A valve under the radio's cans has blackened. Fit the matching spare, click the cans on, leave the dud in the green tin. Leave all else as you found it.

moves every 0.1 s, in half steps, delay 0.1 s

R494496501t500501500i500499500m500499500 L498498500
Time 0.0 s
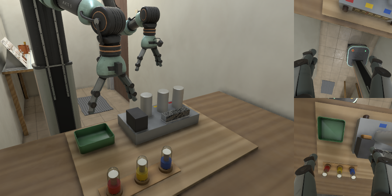C525 R471565379500600500575500567126t500425646i512574647m488574647e405475412 L498561477500600500425500433126t500575645i512426647m488426647e452520539

R491496497500504500500t500509500i500491500m500491500e491526508 L496496499498500500500
R483496495500510500500t500512500i500488500m500488500e477562520 L491496494496498503500
R474496492500514500500t500511500i500489500m500489500 L488496492497496505500
R469494487500518498500t500508499i500490499m500490499 L488494488495496505500
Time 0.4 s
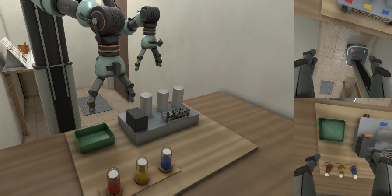C525 R469565378500600500578500563112t500435646i512563647m488563647e403481414 L497560476498600498426498433126t500575645i512426647m488426647e452520539

R453492474500534498500t500506500i500489500m500489500 L479490475488492510500
R434492463500552500500t500506500i500491500m500491500 L469488463482488515500
R419490456500566500500t500506500i500495500m500495500 L464486456479486520500
R410488451498578500500t500505500i500501500m500501500 L458484451476484523500
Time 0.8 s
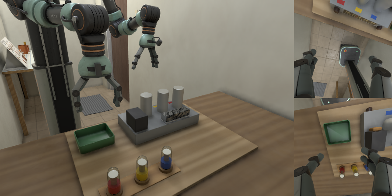C525 R459564372500600500592500538092t500443646i512552647m488552647e395495418 L493559470490599489431485429126t500575645i512426647m488426647e452520539

R402488455500588500500t500506501i500492500m500492500 L462486456477484520500
R406488464500592498500t500499500i500498500m500498500 L470490471484488515500
R414490475500592498500t500501500 L483492485491494508500
R428492487500594500500t500517499i500489500m500489500 L493496493
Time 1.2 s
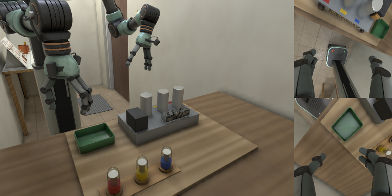C525 R437562363501600499594499467085t500447646i512548647m488548647e379508419 L486556461479594474442467426126t500575645i512426647m488426647e452520539

R444492496500592500500t500502500i500502500m500502500
R451494501500592500500
R456494506500594500500t500493499
R457494512500596500500t500497499
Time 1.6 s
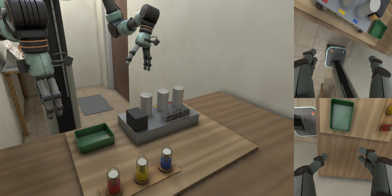C525 R426561363501600499553499415083t500450646i512549647m488549647e372513421 L486556461479594474442466426126t500575645i512426647m488426647e452520539

R460494517500592500500
R463496521500588500500
R471496519500576500500
R481498516500558500500
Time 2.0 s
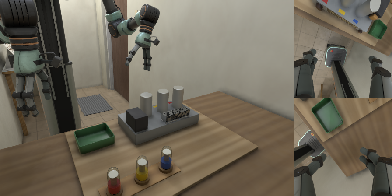C525 R419560366500600498492498400084t500449645i512550647m488550647e366517425 L486556461479594474442466426126t500575645i512426647m488426647e452520539

R490498510500534500500
R495498505500514500500
hold
hold
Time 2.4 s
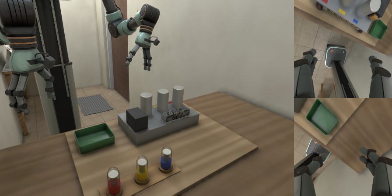C525 R418560368500600498477498403084t500449645i512550647m488550647e365518426 L486556461479594474442466426126t500575645i512426647m488426647e452520539

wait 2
L496496503
R496498503
L496498503
hold
R498498500
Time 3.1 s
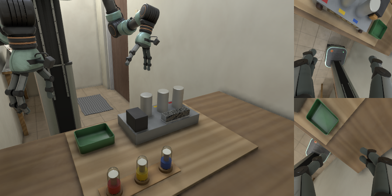C525 R418560368500600498477498403084t500449645i512550647m488550647e365518427 L485556461479594474442466426126t500575645i512426647m488426647e452520539

hold
B501500503
B503501510
B506502522
B510503534
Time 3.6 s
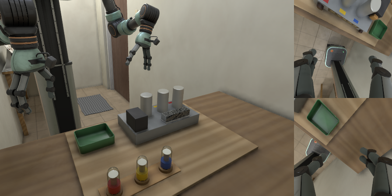C525 R421560368500600498479498402084t500449645i512550647m488550647e369518426 L486556463480594473443466425126t500575645i512426647m488426647e451520541

B514505545
B516506554
B518507562
B520507569
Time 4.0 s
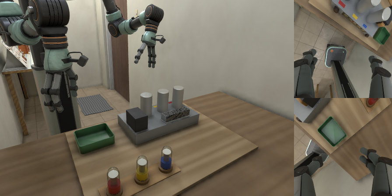C525 R444560373500600498493498400084t500449645i512550647m488550647e386518423 L496556476484594471454466418126t500575645i512426647m488426647e450520549

B522508576
B523508578
B523509581
B523509578
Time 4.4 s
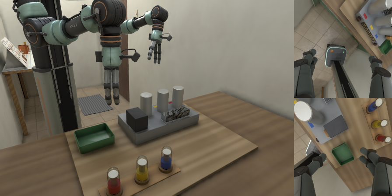C525 R480560388500600498515498401084t500449645i512550647m488550647e412518424 L507556501491594468474466409126t500575645i512426647m488426647e446520562

B522509577
B521508573
B520508571
B518506561
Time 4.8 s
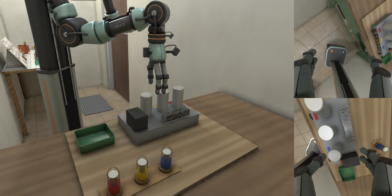C525 R508560409501600498535498406084t500449645i512550647m488550647e431518429 L512556524497594466493466406126t500575645i512426647m488426647e441520570

B515505552
B513504543
B510503533
B506502521
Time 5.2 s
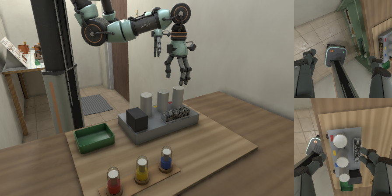C525 R528560430501600498550498414084t500449645i512550647m488550647e451518437 L513556544503594466509466406126t500575645i512426647m488426647e434520578

B502501509
hold
hold
hold
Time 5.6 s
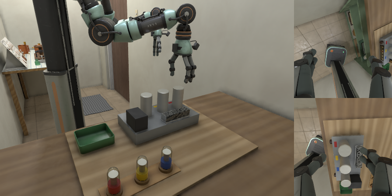C525 R531560434501600499553498415084t500449645i512550647m488550647e452518438 L512556548504594466511466407126t500575645i512426647m488426647e433520579

hold
hold
hold
hold
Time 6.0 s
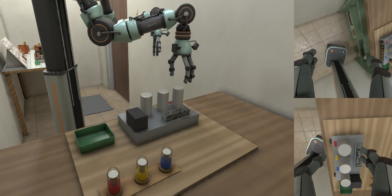C525 R531560433501600499553498415084t500449645i512550647m488550647e452518438 L512556547504594467511466407126t500575645i512426647m488426647e433520578

hold
hold
hold
R497510496t500509500i500493500m500493500
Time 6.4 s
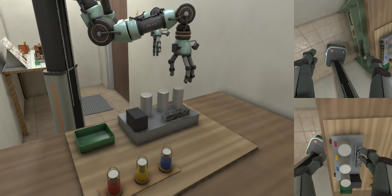C525 R531560433501600499553498415084t500449645i512550647m488550647e452518438 L512556547504594467511466407126t500575645i512426647m488426647e433520578

R497526492500502500500t500514500i500489500m500489500
R494544489t500512500i500489500m500489500
R494558489i500495500m500495500
R495566495i500495500m500495500
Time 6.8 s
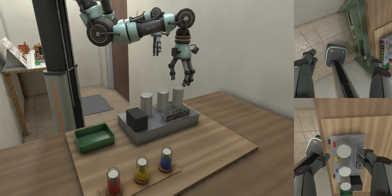C525 R530565432501600499552498414064t500460645i512541647m488541647e451518437 L512556547504594467511466407126t500575645i512426647m488426647e433520578

R498564498t500503500
R498550500t500511499i500491499m500491499
R498534498t500503500i500498500m500498500
R498516498t500497500
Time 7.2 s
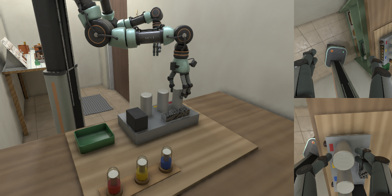C525 R530579432501600499552499414050t500468645i512534647m488534647e450519435 L512556547504594467511466407126t500575645i512426647m488426647e433520578

R498504498
Rt500496500
hold
hold
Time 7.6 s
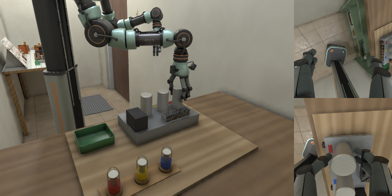C525 R530581431501600499552498414056t500463645i512535647m488535647e450519435 L512556547504594467511466407126t500575645i512426647m488426647e433520578

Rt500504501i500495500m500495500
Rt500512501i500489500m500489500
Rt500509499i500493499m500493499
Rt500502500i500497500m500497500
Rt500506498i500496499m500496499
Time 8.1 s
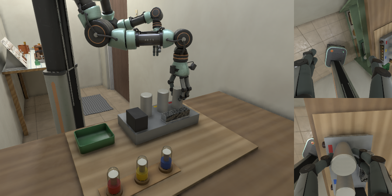C525 R530581431501600499552498415041t500470646i512528647m488528647e450519435 L512556547504594467511466407126t500575645i512426647m488426647e433520578

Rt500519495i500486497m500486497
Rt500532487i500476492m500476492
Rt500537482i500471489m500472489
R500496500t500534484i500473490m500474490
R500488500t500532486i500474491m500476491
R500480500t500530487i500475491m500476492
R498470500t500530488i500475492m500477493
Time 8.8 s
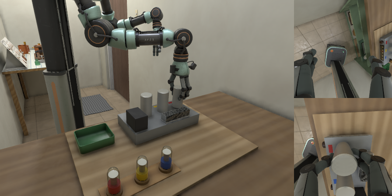C525 R530579431501600498552498415037t500473645i512527646m488526646e450519436 L512556547504594467511466407126t500575645i512426647m488426647e433520578

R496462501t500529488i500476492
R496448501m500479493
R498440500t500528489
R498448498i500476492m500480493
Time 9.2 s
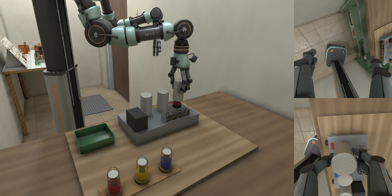C525 R530569432501600499552498415037t500473645i512528647m488526646e450519436 L512556547504594467511466407126t500575645i512426647m488426647e433520578

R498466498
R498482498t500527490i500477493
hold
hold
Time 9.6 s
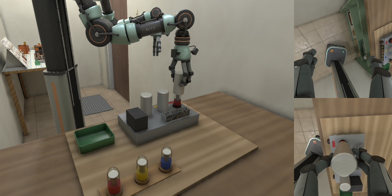C525 R530565432501600499552498415037t500473645i512528647m488526646e451518436 L512556547504594467511466407126t500575645i512426647m488426647e433520578

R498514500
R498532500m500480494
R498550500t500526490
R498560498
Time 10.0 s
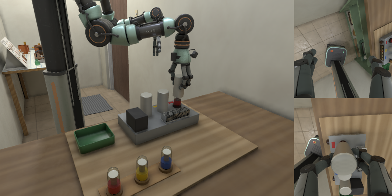C525 R530569432501600499552498414037t500473645i512528647m488526646e450519436 L512556547504594467511466407126t500575645i512426647m488426647e433520578

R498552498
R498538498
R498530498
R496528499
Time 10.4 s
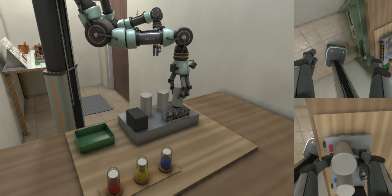C525 R530581432501600499552498414037t500473645i512528647m488526646e450519436 L512556547504594467511466407126t500575645i512426647m488426647e433520578

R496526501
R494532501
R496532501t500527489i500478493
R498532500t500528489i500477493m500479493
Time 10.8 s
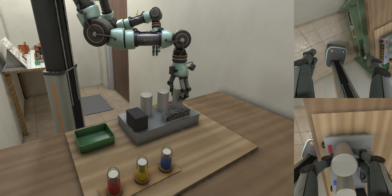C525 R530581431503600498552497414037t500473644i512528646m488526646e450518435 L511556548504594466511466407126t500575645i512426647m488426647e434520578

Rt500529489i500475493m500477493
Rt500532487i500474492m500476492
R496528501t500534485i500472491m500474491
R498520500
R498510500t500526490i500478494m500480494
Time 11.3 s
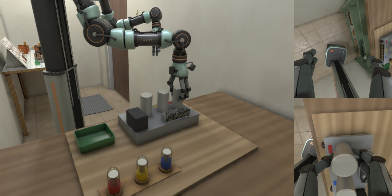C525 R530582431503600498552497414037t500473644i512528646m488526645e450519435 L512556548504594466511466407126t500575645i512426647m488426647e434520578

R498504500t500509498i500492499m500493499
R498500500t500499500i500501500m500501500
Rt500498500i500502500m500502500
Rt500498500i500503500m500503500
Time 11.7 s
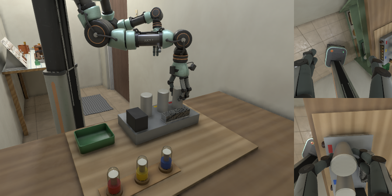C525 R530581431501600498552498415040t500471644i512529646m488527646e450519435 L513556547504594467511466407126t500575645i512426647m488426647e434520578

Rt500497500i500504500m500504500
Rt500492500i500507500m500509500
Rt500493501
Rm500505501
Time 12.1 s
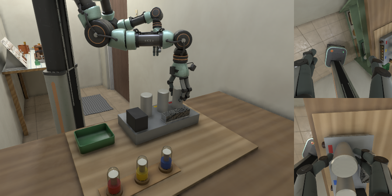C525 R530582432501600499552498415054t500464645i512535646m488535646e450519436 L512556547504594467511466407126t500575645i512426647m488426647e434520578

hold
R496498499
R482496491
R466496480
R441496464
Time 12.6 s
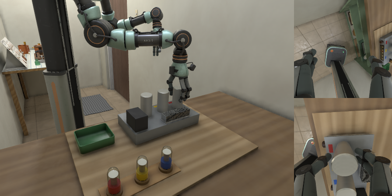C525 R528581430501600499552498414058t500462645i512537646m488537647e446520434 L513556547504594467511466407126t500575645i512426647m488426647e433520578

R425496455
R431496458
R452496470
R477498486
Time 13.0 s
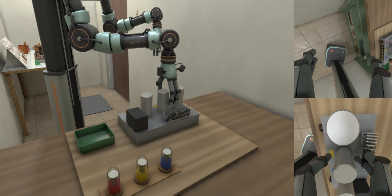C525 R514580422501600499552498415058t500462645i512537646m488537647e433523427 L512556547504594467511466407126t500575645i512426647m488426647e433520578

R493500497
hold
hold
hold
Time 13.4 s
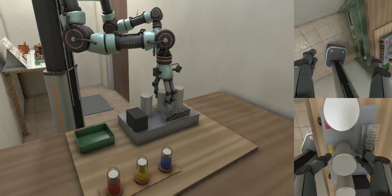C525 R513581421501600499552498415058t500462645i512537646m488537647e433523427 L513556547504594467511466407126t500575645i512426647m488426647e434520578

hold
Rt500508500i500492501m500491500
Rt500512500i500488501m500488500
Rt500511500i500488500m500489500
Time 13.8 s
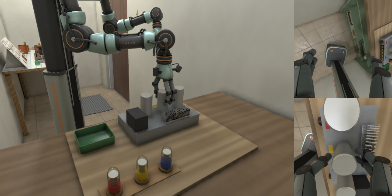C525 R513581421501600499552498414055t500464645i512536646m488535647e433523427 L512556547504594467511466407126t500575645i512426647m488426647e433520578

Rt500509498i500493498m500493498
Rt500519493i500485495m500485495
Rt500530487i500477492m500476492
R498494500t500530487i500477492m500476492
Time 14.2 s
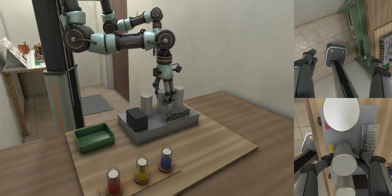C525 R513581421501600499552498415038t500473645i512528646m488527646e433523427 L512556547504594467511466407126t500575645i512426647m488426647e434520578

R498486500t500532486i500474491m500473491
R500474500
R500460500m500474491
R496454499
R496442499
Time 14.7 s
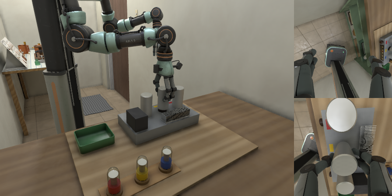C525 R513576421501600499552498415037t500473645i512528646m488527646e433523427 L512556547504594467511466407126t500575645i512426647m488426647e433520578

R498444498
R500460498
R498476500
R498488500t500530487i500475492m500475491
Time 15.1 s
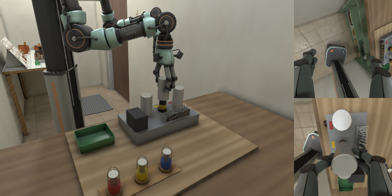C525 R513565421501600499552498415037t500473645i512528646m488527646e434523426 L512556547504594467511466407126t500575645i512426647m488426647e434520578

hold
hold
hold
R498484498
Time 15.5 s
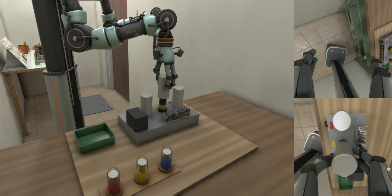C525 R513565421501600499552498414038t500473645i512528646m488527646e434523426 L512556547504594467511466407126t500575645i512426647m488426647e433520578

R499470494
R513468471
R528476444
R540490420
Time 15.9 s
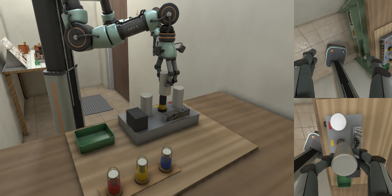C525 R516559416501600498552498415038t500473645i512528646m488527646e438521419 L512556547504594466511466407126t500575645i512426647m488426647e433520578

R544502409
R546510406
R544514409
R540532420
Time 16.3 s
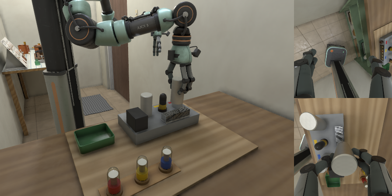C525 R526561396501600499552499414038t500473645i512528646m488527646e447515406 L513556547504594467511466406126t500575645i512426647m488426647e433520578

R534552429
R524576451
R513588471
R504592489
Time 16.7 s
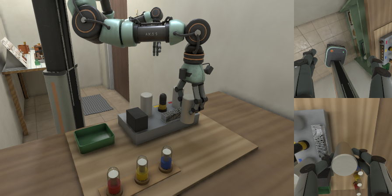C525 R532577385500600499552499414038t500473645i512528646m488527646e454510403 L512556547504594467511466406126t500575645i512426647m488426647e433520578

R500582500
R497562505
R496538503
R496524503
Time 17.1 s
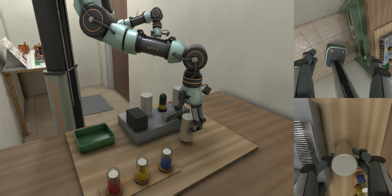C525 R532590384501600499552499414038t500473645i512528646m488527646e458510406 L512556547504594467511466406126t500575645i512426647m488426647e433520578

R498518502
hold
R498500500
hold
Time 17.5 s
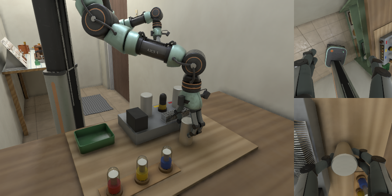C525 R532593385501600499552498414037t500473645i512528646m488527646e459509407 L512556547504594467511466406126t500575645i512426647m488426647e433520578

hold
Rt500516495i500487497m500487497
Rt500501500i500499500m500499500
Rt500499500i500501500m500501500
Rt500498500i500503500m500503500
Rt500497500i500504500m500503500
Rt500493500i500507500m500507500
Ri500505500
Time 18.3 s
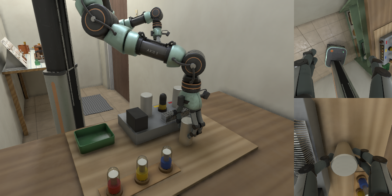C525 R532593385501600499552498414047t500468645i512533646m488531646e459509407 L512556547504594467511466407126t500575645i512426647m488426647e433520578

Ri500503500
hold
hold
R498490500
R498476500
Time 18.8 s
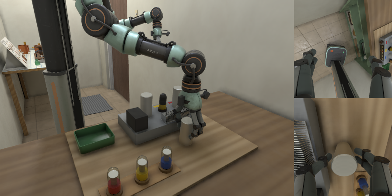C525 R532593385501600499552498415055t500464645i512536646m488536646e458509407 L512556547504594467511466407126t500575645i512426647m488426647e433520578

R498454498
R498428500
R493410507i500499500m500499500
R487406519t500510499i500492499m500492499
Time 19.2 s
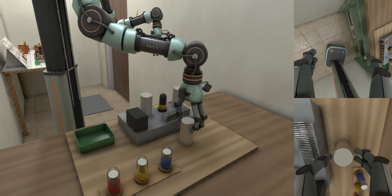C525 R532582385501600499552498415055t500464645i512536646m488536646e454511404 L512556547504594467511466406126t500575645i512426647m488426647e433520578

R475424543t500503500i500497500m500497500
R462456570498502500500t500509499i500493499m500493499
R453482586t500521494i500483496m500483496
R450490594498500498500t500499501i500500501m500500501
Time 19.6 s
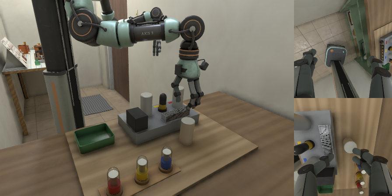C525 R526569395502600497551497414041t500471644i512529646m488530646e445516408 L512556547504594467511466406126t500575645i512426647m488426647e433520578

R451492590
R450492592t500487503
R457504579498500500500
R467524563
